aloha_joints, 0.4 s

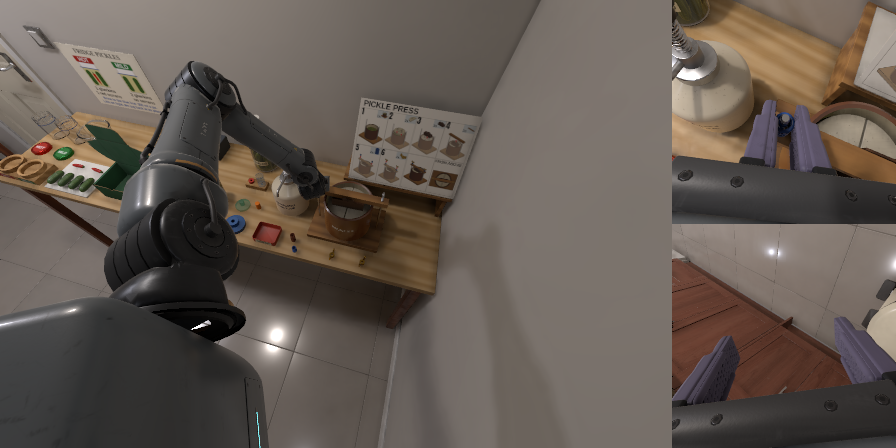R joints 1 34 -69 86 -70 -34 -139, -32 -165 818, -63 10 -77, 76 -8 -64, 94. L joints 33 91 -87 95 -23 -47 -19, 281 732 1019, 19 69 -70, 96 -26 0, 18. Torso joints 731. Base. Head 75 57. Camera 178 67 1771, 14 52 -84, 97 -25 0
[0.572, 1.581, -1.514, 1.658, -0.398, -0.827, -0.330, 0.19, 0.011, 0.600, -1.202, 1.502, -1.223, -0.589, -2.431, 1.00, 0.731, 0.000, 0.000, 0.000, 1.315, 0.998]

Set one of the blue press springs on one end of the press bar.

[0.564, 1.567, -1.519, 1.643, -0.383, -0.827, -0.333, 0.00, 0.011, 0.600, -1.202, 1.502, -1.223, -0.589, -2.431, 1.00, 0.731, 0.000, 0.000, 0.000, 1.313, 0.998]
